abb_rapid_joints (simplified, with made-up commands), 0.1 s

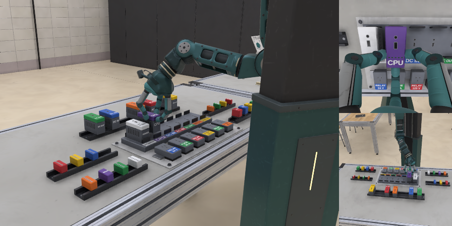R joints -45 -12 112 29 -62 125, 282 254 896, 18 11 -98, 2 -99 -11, 31, tips 0 -26 151, 23 13 151, -16 9 149. Torso joints 811. Base. Camera -704 554 1245, 89 -32 -31, -33 -94 2
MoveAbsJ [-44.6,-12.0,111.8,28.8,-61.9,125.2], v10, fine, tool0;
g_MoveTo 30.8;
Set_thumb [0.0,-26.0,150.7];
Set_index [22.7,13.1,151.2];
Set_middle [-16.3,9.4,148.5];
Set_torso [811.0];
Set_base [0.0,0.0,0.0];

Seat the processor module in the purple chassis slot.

MoveAbsJ [-44.7,-11.8,110.1,28.9,-60.8,124.4], v80, fine, tool0;
g_MoveTo 15.8;
Set_thumb [0.0,10.0,127.8];
Set_index [-19.3,-14.9,112.1];
Set_middle [16.7,-9.6,122.5];
Set_base [-0.1,0.0,0.0];
